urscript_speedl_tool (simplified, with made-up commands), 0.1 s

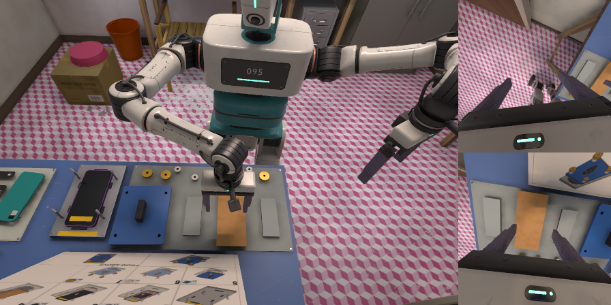R 13 675 306, -1 100 1, -100 -1 1, 97. L 416 527 357, 0 100 0, -87 0 -49, 128. Base. Camera 743, 2 80 60, 100 -3 0

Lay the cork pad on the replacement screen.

right: speedl(in_tool([-0.003, -0.027, 0.087, 0.00, 0.00, 0.00]), a=5)
right: rq_move(62)
left: speedl(in_tool([0.000, 0.000, 0.000, 0.00, 0.00, 0.00]), a=5)
left: rq_move(0)
set_base([0.000, 0.000, 0.00])
